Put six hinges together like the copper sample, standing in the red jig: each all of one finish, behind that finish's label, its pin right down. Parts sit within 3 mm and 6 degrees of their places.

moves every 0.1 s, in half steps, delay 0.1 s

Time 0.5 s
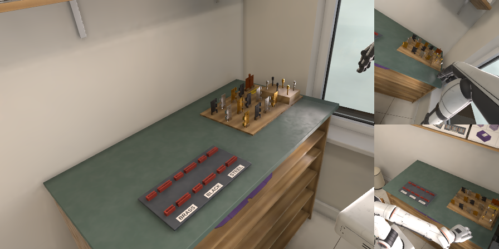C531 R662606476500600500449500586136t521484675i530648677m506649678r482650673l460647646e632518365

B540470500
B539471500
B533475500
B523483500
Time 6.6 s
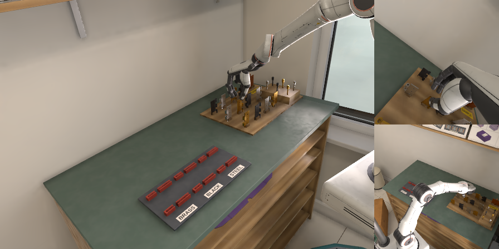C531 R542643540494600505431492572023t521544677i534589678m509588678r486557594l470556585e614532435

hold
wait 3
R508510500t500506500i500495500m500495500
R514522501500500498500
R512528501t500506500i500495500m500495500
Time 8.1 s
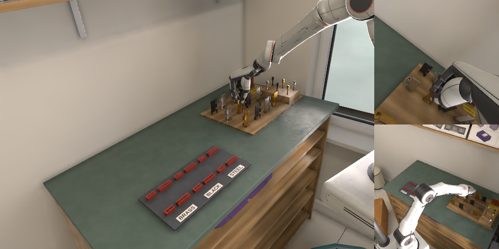C531 R544650540495600506431493572000t521555678i534576679m509577679r486557594l470556585e613534438

Rt502521492i498491496m499491495r500500496
Ri498490496r500500496l501501496
Rr500500496
R502496499r500501496l501501497
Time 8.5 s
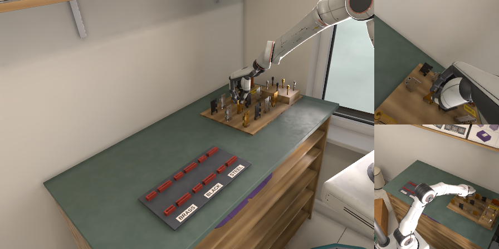C531 R544650540495600506431493572000t521558676i534577678m509577678r486557589l470556580e613534438

R502482499r500501496l500501497
R500464498
R497438495r500501496l500501497
R495420488
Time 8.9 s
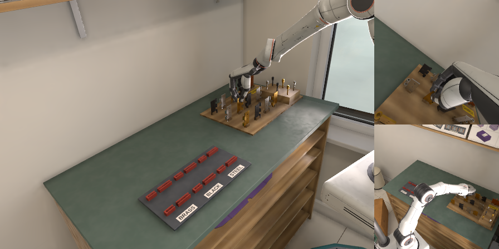C531 R544647540495600505431493572000t521558676i534577678m509577678r486558584l470558576e614533436

R487420478500500498500r499501497l500501497
R477430467
R465446452500500498500t503519493r499502498l500501498
R456462439
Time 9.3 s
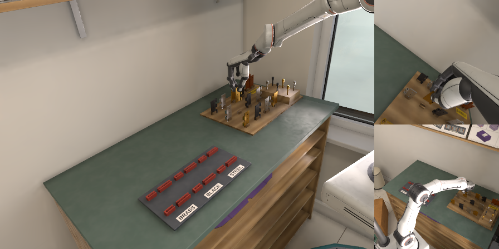C531 R541631536496600506431493572000t521558676i534577678m509577678r486559581l469559573e616528428

R446480429502500499500
R440494421
R435502413
R435504413500500498500
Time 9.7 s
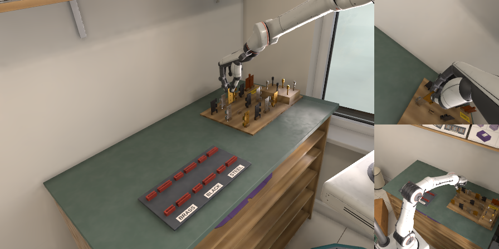C531 R529626520497600508431492572000t521558676i534577678m509577678r485560580l469559572e616525419

R436506412
R434506411
R434506411
R436504412500498500500
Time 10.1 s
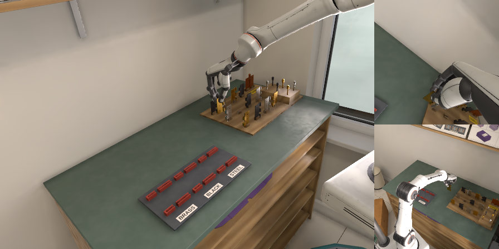C531 R515628501498600509431492572000t521558676i534577678m509577678r485560580l469559572e614523413

R436504410
R436506412500500500500
R436506412500500498500
R434506411
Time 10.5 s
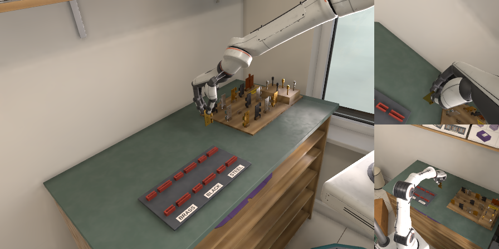C531 R500629482499600510431492572000t521558676i534577678m509577678r485560580l469559572e609524408

R435506413
R437506414500500500500
R436506412
R436504412500498500500
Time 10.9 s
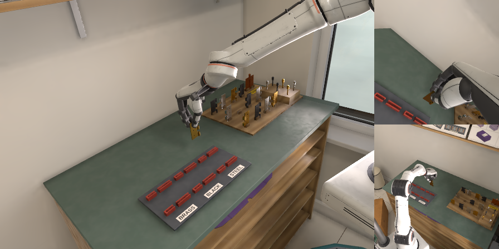C531 R486631462500599511431492572000t521558676i534577678m509577678r485560580l469559572e602526405

R436504412502498499500
R436504412
R436506412
R438506412
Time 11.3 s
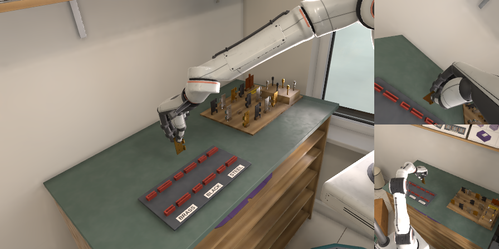C531 R471633442501599513430492571000t521558676i534577678m509577678r485560580l469559572e592530400

R436506412500500500500
R437504414
R440504419
R446504427
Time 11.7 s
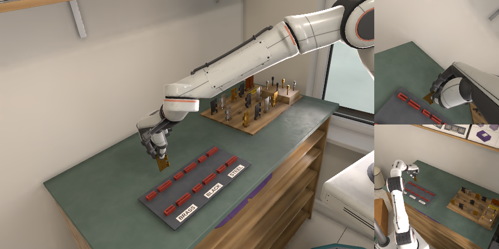C531 R457634423502599513431492571000t521558676i534577678m509577678r485560580l469559572e580538394

R457506442
R470510457
R484518475
R493524488
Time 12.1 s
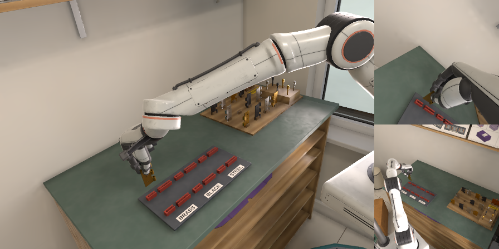C531 R447637409502599513430492571000t521558676i534577678m509577678r485560580l469559572e572545389

R497518495
R500510498
hold
R504500501
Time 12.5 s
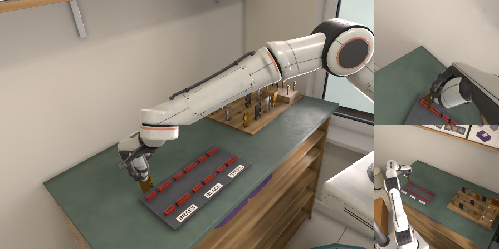C531 R445641408502599513430492571000t521558676i534577678m509577678r485560580l469559572e570548388

hold
hold
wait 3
R504496501
hold
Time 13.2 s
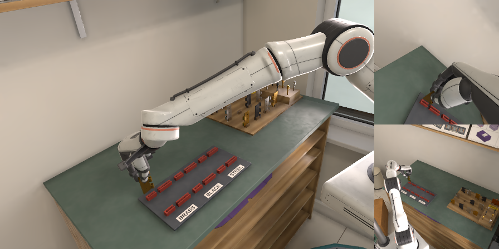C531 R445641408501599513430492571000t521558676i534577678m509577678r485560580l469559572e570547388

hold
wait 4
R507502504502500499500
R512506509503502497500
R513512507
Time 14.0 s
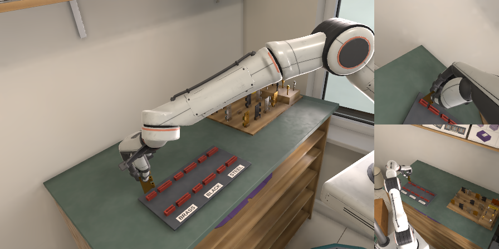C531 R446642409502599514430492571000t521558676i534577678m509577678r485560580l469559572e570547388

R509512506500500498500
R505510503502500499500
R504506501
hold
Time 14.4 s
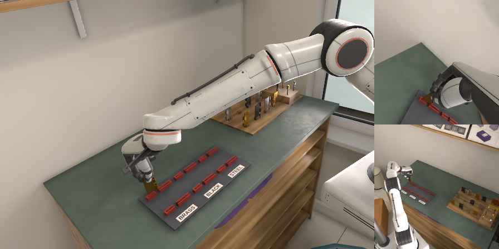C531 R448645410504599515431492572000t521558676i534577678m509577678r485560580l469559572e570548388

hold
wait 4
R502498500498500500500
R500500500
R500502500
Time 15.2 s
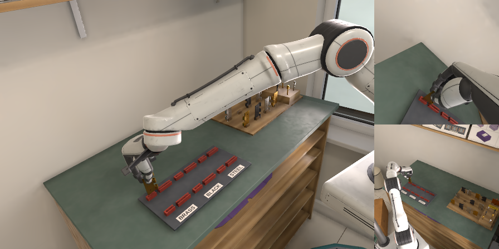C531 R448645410504599514431492572000t521558676i534577678m509577678r485560580l469559572e569548388

R502504499
R502506499
R502504499498500501500
R504504501497500503500
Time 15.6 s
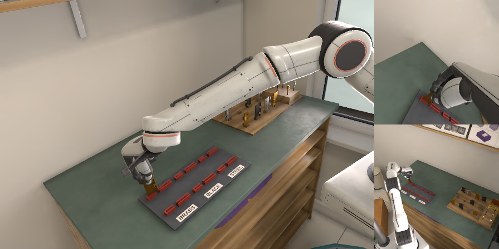C531 R447646410504599514431493572000t521558676i534577678m509577678r485560580l469559572e569549388

R507504504494500507500
R509504506492500508500
R510504509492500508500
R509504506494500509500
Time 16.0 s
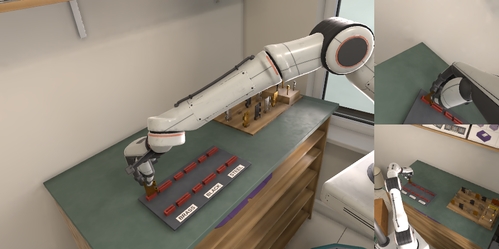C531 R448648410500600510431493572000t521558676i534577678m509577678r485560580l469559572e571547389

R508508502i497489496r500501499
R504506501498500501500
R502504500
hold
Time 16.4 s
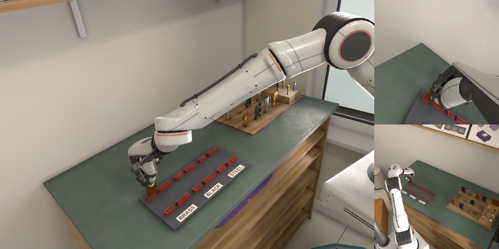C531 R449650411497600506431493572000t521558676i533577678m509577677r486561579l469559572e572545391

hold
Rt502511496i499493497m500494497
Rt500502500i500499500m500499500
Rt500499500i500501500m500501500
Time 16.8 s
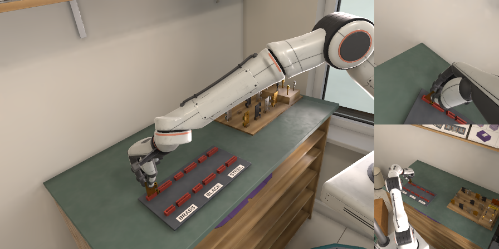C531 R449650411497600506431493572000t521557677i533576678m509577677r486561579l469559572e572545391

Rt500499500i500502500m500502500
Rt500499500i500502500m500502500
R502496500t500498500i500503500m500503500
R502482500t500492500i500507500m500507500r500498503l501498503
R504466501t501489500i500509500m500509500r500499505l500498505
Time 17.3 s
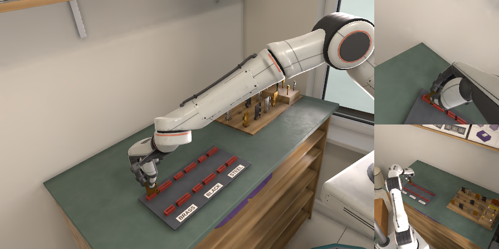C531 R449650411497600506431493572003t521555677i533579678m509580678r486561579l469559572e572545391

R511462507r500496507l501496506
R520470518r500498508l501498507
R538480536r500500506l501500505
R559490554r500500506l501500505
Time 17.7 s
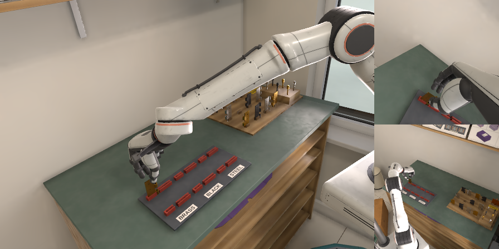C531 R450644413496600506431493572022t522545677i533588678m509589678r486557587l469555579e575542391

R572494566r500500503
R577494571r500500503l500500502
R580494576r500500502l500500501
R582494576l500500501
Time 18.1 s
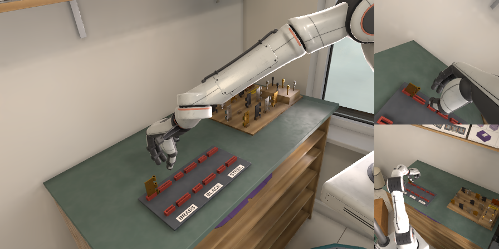C531 R465642427496600506431493572023t522544677i533588678m509589678r486557592l470555584e586533397

R582494576
R582494576
R580494574
R582494576
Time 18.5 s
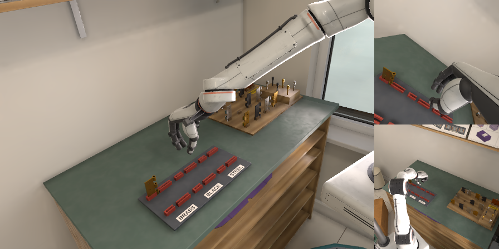C531 R482641444496600506431493572023t522544677i533588678m509589678r486557594l470555584e599527401

R580494576502500500500
R580494576
R582492576
R582492576
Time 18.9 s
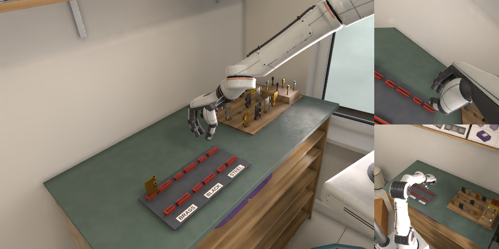C531 R497640459495600506431492572023t522544677i533588678m509589678r486557594l470555584e610523404

R582494576
R580494576
R577494571
R574494568
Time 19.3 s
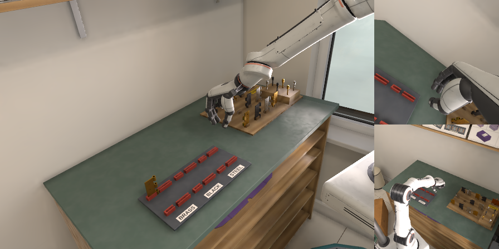C531 R516639478495600506431492572023t522544677i533588678m509589678r486557594l470555584e618521405

R569492563
R565492562
R563494559
R565496560
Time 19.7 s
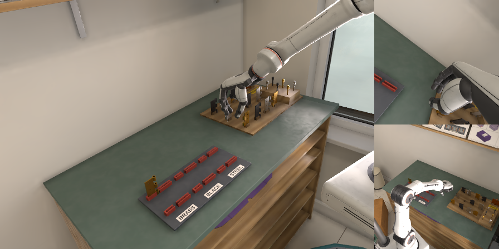C531 R531638492495600505431493572023t522544677i533588678m509589678r486557594l470555584e622521407

R566496558
R557500552
R542506537
R527516523
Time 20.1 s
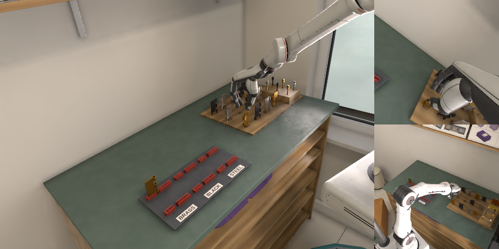C531 R543638505495600505431493572023t522544677i533588678m509589678r486557594l470555584e624521410

R517522513
R509522504
R504514499
R502506499
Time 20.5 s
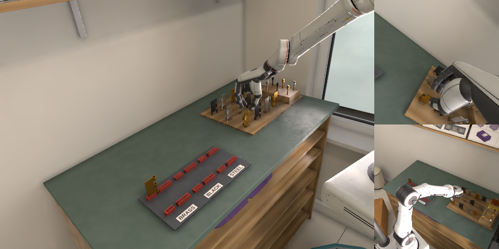C531 R547642509495600505431493572023t522544677i533588678m509589678r486557594l470555584e623522413

hold
hold
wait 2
R500498498
hold
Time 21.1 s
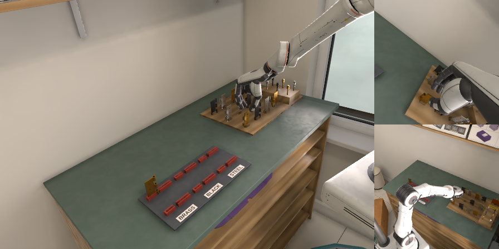C531 R547643509495600506431493572023t522544677i533588678m509589678r486557594l470555584e623522413

R500498498
hold
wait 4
R502510499t500506500i500494500m500495500
R502522499
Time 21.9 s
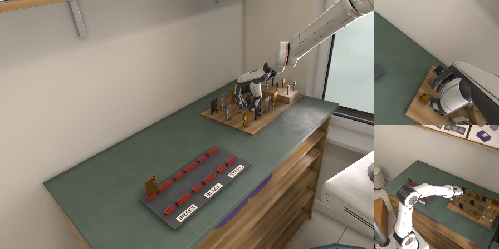C531 R547643508495600506431493572023t522544677i533588678m509589678r486557594l470555584e623522413

R502528499t500506500i500494500m500495500
R502526500500500498500t500505500i500494500m500495500
R502518500t499505500i500494500m500495500
R500510498500500500500t499505500i500494500m500495500
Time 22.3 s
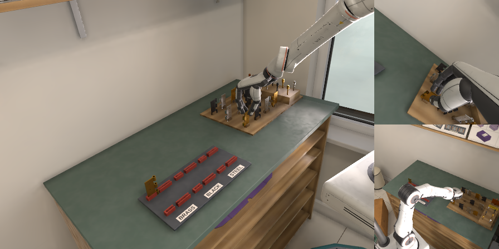C531 R547649508496600506431493572010t522551677i534581678m509583678r486557594l470555584e621523416

Rt500505500i500494500m500495500
R502500499t500506500m500495500
Rt500502499i500497499m500499500
Rt501510496i499495497m500497498r500500498l501500499
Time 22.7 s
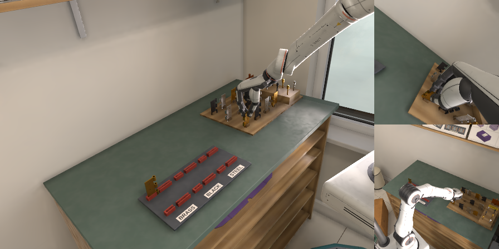C531 R547650508496600506431493572000t521555678i534576679m509577678r486557594l470555584e620523417

Rt502517493i498491496m499494496r500500496l501501496
Rt502522492i497489496m499492496r500500496
Rt502520493i497489496m499492496r500500496l501501496
Rr500500496l501501496
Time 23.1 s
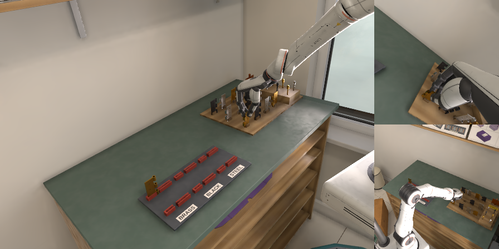C531 R547651508496600506431493572000t521557676i534575678m509576677r486557590l470556581e620523417

R502494500r500500496
R502482499r500501496l500501497
R500466498r500501496l500501497
R496446493
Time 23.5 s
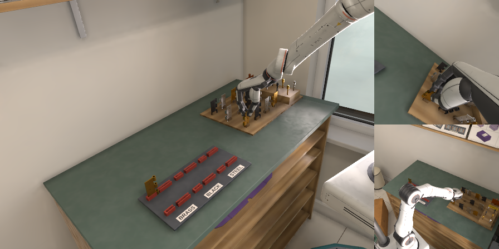C531 R547649508496600505431493572000t521557676i534575678m509576677r486557586l470557577e621523416

R487436484r499501496l500501497
R474446471
R457468456
R444486445r500502498l500501499
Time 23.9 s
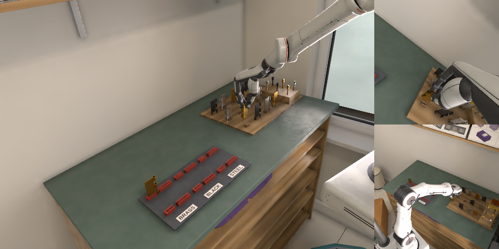C531 R544638505496600506431493572000t521557676i534575678m509576677r486558581l469559574e624521410

R438496437500500502500
R434500434
R434500434
R432500433
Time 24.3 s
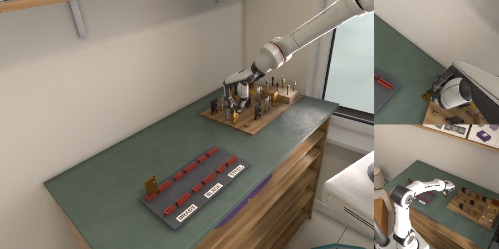C531 R531636492496600506431493572000t521557676i534575678m509576677r486560580l469560573e623520406

R427500428
R423502423
R423502423
R425502423
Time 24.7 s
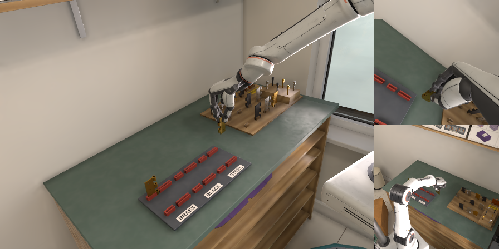C531 R515637476496600506431493572000t521557676i534575678m509576677r486560580l469560573e618521404

R425502423
R424500425
R424500425
R425500423
